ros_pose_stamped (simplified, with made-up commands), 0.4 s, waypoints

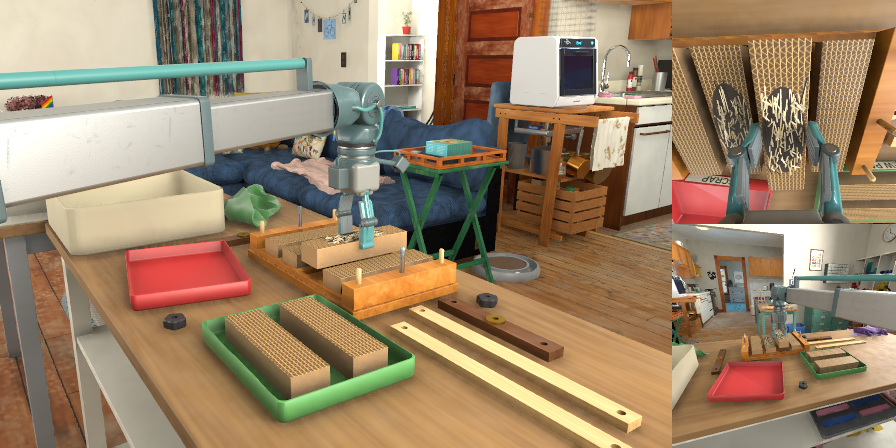R 905 297 880, 0 0 -100, 0 -100 0, 50. Camera 332 -503 1179, 53 80 -27, 83 -55 0
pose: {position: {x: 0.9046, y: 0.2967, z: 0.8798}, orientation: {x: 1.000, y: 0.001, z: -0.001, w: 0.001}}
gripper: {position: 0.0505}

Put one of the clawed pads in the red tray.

pose: {position: {x: 0.8491, y: 0.3216, z: 0.9098}, orientation: {x: 0.993, y: 0.116, z: 0.000, w: 0.001}}
gripper: {position: 0.0488}
